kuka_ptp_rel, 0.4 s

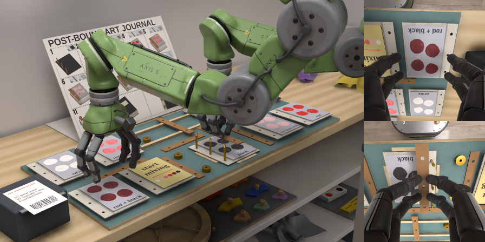R joints -37 -14 43 76 131 133 78, 380 28 80, 0 -1 -100, 0 100 -1, 5, tips 18 -10 145, 18 10 146, -18 11 146, -18 -13 146. L joints 25 -20 46 80 50 -134 -65, 400 344 84, 0 0 -100, 1 100 0, 76, tips 18 46 147, 18 -46 147, -18 -46 147, -18 46 147. Torso joints 776. Base. Camera -496 939 626, 69 -62 -38, -67 -74 -2

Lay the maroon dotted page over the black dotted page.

R: PTP_REL {A1 -0.70, A2 3.21, A3 -1.35, A4 -2.33, A5 0.55, A6 -0.83, A7 1.25}
R: GRIP(0.0)
L: GRIP(76.2)
